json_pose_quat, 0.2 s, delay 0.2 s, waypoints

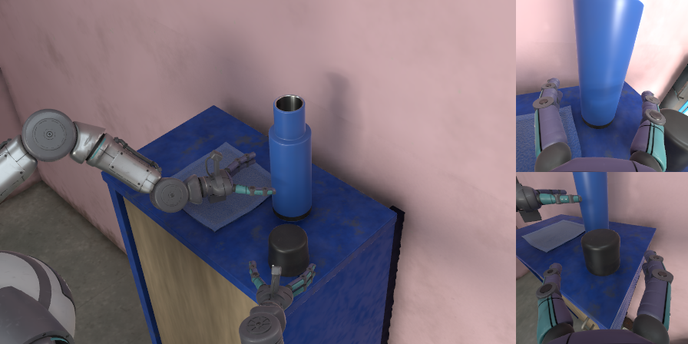R 417 -187 1244, 80 56 -21, 57 -82 0, 83, tips 0 -50 95, 8 49 96, -8 49 96. L 522 -30 1289, 92 -39 -10, -39 -92 0, 83, tips 0 50 96, 8 -49 97, -8 -49 97. Camera -72 -696 2088, 50 56 -66, 71 -70 -6
{"right": {"position": [0.417, -0.187, 1.244], "rotation": [0.187, -0.743, -0.234, -0.598], "gripper": 0.083, "thumb": [0.000, -0.050, 0.095], "index": [0.008, 0.049, 0.096], "middle": [-0.008, 0.049, 0.096]}, "left": {"position": [0.522, -0.030, 1.289], "rotation": [0.136, 0.726, -0.147, 0.658], "gripper": 0.083, "thumb": [0.000, 0.050, 0.096], "index": [0.008, -0.049, 0.097], "middle": [-0.008, -0.049, 0.097]}}

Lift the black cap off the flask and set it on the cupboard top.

{"right": {"position": [0.397, -0.199, 1.260], "rotation": [0.186, -0.744, -0.235, -0.597], "index": [0.008, 0.049, 0.097], "middle": [-0.008, 0.048, 0.096]}, "left": {"position": [0.499, -0.021, 1.301], "rotation": [0.140, 0.728, -0.145, 0.656], "index": [0.008, -0.050, 0.096], "middle": [-0.008, -0.049, 0.096]}}
